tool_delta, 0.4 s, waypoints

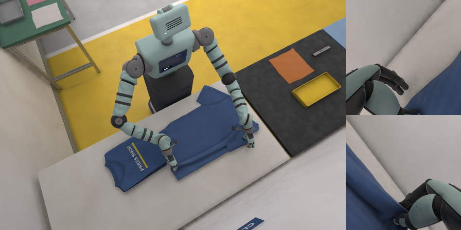R -16 1197 100, 11 86 -50, 41 -50 -76, 0, tips 10 31 105, 18 39 104, 3 39 105. L 457 1205 267, 6 99 -9, -47 11 88, 37, tips 13 -15 104, 18 -64 105, 3 -64 105. Base. Camera 2051, -2 93 36, 100 3 0

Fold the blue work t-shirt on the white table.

R500500500t507533483i496480488m502489494 L501502510500500500499t500499501i500500500m500499500 B500500500
